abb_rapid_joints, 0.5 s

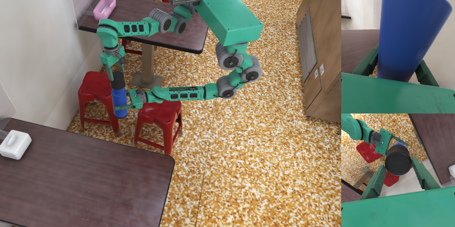R joints -32 62 47 7 120 156 -158, 528 124 358, -6 8 -100, 81 59 0, 66. L joints -18 -55 74 66 69 17 103, 554 124 157, 100 -5 0, -5 -100 0, 74. Torso joints 225. Base. Camera 696 1105 1319, -27 -56 -79, -93 35 8
T_ROB_R: MoveAbsJ [-32.1,62.1,46.9,6.6,119.5,155.7,-157.8], vmax, fine, tool0;
T_ROB_R: g_MoveTo 66.2;
T_ROB_L: MoveAbsJ [-17.5,-55.2,74.5,66.2,68.5,17.4,103.2], vmax, fine, tool0;
T_ROB_L: g_MoveTo 73.8;
Set_torso [225.1];
Set_base [0.0,0.0,0.0];

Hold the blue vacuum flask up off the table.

T_ROB_R: MoveAbsJ [-32.1,55.6,48.0,11.1,121.6,153.3,-155.9], vmax, fine, tool0;
T_ROB_R: g_MoveTo 56.5;
T_ROB_L: MoveAbsJ [-17.5,-55.3,74.7,66.1,68.7,17.3,103.0], vmax, fine, tool0;
T_ROB_L: g_MoveTo 64.3;
